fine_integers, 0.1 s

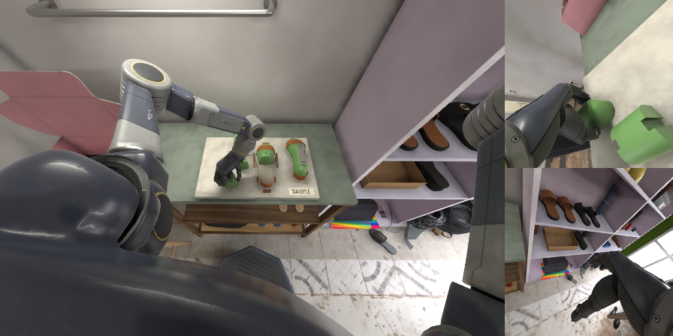R 283 -442 327, 9 4 -100, 92 -38 7, 96, tips 15 -12 123, 21 106 124, 4 106 125, -13 107 122, -28 104 102. L 355 235 54, -26 -22 -94, 64 -77 0, 46, tips 15 -16 124, 23 -77 126, 7 -76 126, -10 -40 67, -21 -39 60. Base. Head 23 57. Camera 98 28 648, 49 21 -84, 40 -92 0
28270,-44193,32749,25945,17362,1541,9600,1494,-1202,12307,2112,10563,12425,394,10632,12533,-1255,10667,12163,-2814,10435,10223,35469,23480,5412,27989,10200,-4962,4571,1486,-1566,12447,2344,-7668,12562,655,-7605,12570,-973,-4013,6655,-2089,-3864,5965,0,0,0,4074,10027

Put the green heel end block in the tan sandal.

28267,-44199,32747,25940,17360,1552,9600,1492,-1200,12307,2112,10562,12425,393,10631,12533,-1256,10666,12164,-2814,10434,10224,35467,23471,5428,27986,10198,-4962,2866,1632,-3442,12105,2298,-6814,12419,606,-6751,12330,-973,-4013,6405,-2089,-3914,5765,-21,11,1,4057,10023
